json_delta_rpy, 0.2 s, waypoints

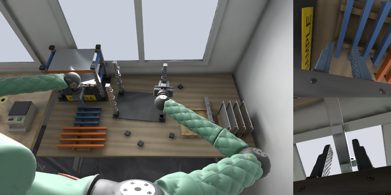R 850 -279 172, 95 0 -31, 0 100 0, 38. L 703 224 110, 0 0 -100, -99 -10 0, 32. Base. Camera 51 -285 1107, 58 9 -81, 11 -99 -3

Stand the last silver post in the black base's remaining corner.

{"right": {"position": {"x": -37.5, "y": -24.3, "z": 0.0}, "rotation": {"roll": 0.0, "pitch": 0.1, "yaw": 0.0}}, "left": {"position": {"x": -0.3, "y": -0.5, "z": 0.5}, "rotation": {"roll": 0.2, "pitch": -0.2, "yaw": -0.5}}, "base": {"forward": 0.3, "left": 0.4, "turn_left": 0.0}}
